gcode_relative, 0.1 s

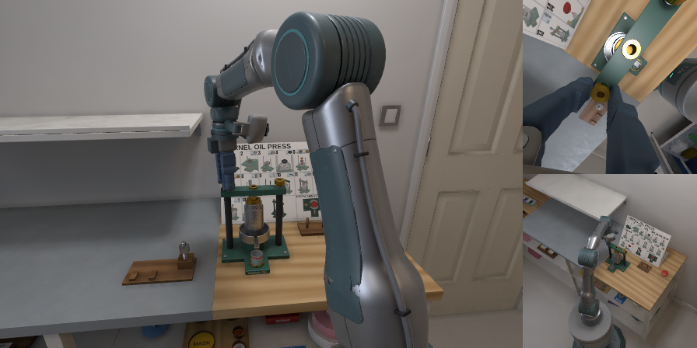R 518 199 228, 1 0 -100, -94 -34 -1, 28. Base. Camera -180 167 515, 93 -8 -35, -9 -100 -1

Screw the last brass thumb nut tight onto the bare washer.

G91 G1 X0.4 Y2.4 Z-0.1 A0.4 B0.1 C-12.3 S19.1
